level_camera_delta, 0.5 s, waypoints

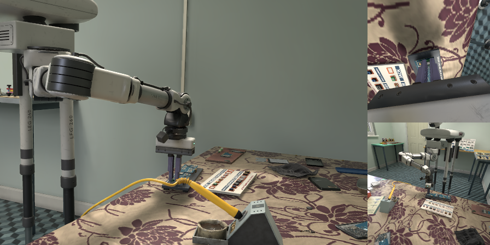R -19 292 1040, -1 100 1, -97 -1 22, 8. Base. Camera 332, 0 12 99, 100 -4 0

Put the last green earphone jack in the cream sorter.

R539480495500506499498 B500500500
